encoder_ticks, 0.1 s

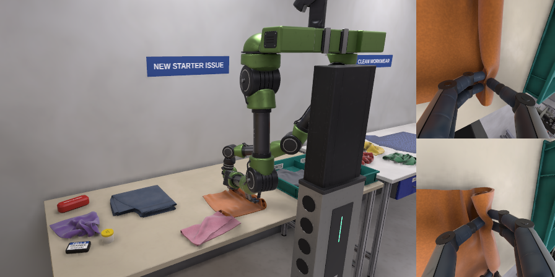R joints -32 21 59 8 -76 120, 506 -9 50, 0 -52 -86, 0 -86 52, 4, tips 0 -9 143, 12 12 146, -12 12 146. L joints -13 -15 88 75 -72 78, 335 -15 50, 0 -52 -86, 0 -86 52, 2, tips 0 10 144, 12 -9 145, -12 -10 145. Torso joints 788. Base. Camera -803 968 815, 83 -49 -28, -51 -86 0
1683,2288,2719,2136,1188,3416,4,0,-9,143,12,12,146,-12,12,146,1895,1882,3051,2901,1229,2937,2,0,10,144,12,-9,145,-12,-10,145,788,0,0,2048

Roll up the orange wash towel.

1640,2360,2573,2065,1224,3473,0,0,-3,141,12,5,144,-12,6,143,1970,1897,2973,2975,1150,2837,0,0,3,141,12,-4,143,-12,-7,143,788,0,0,2048
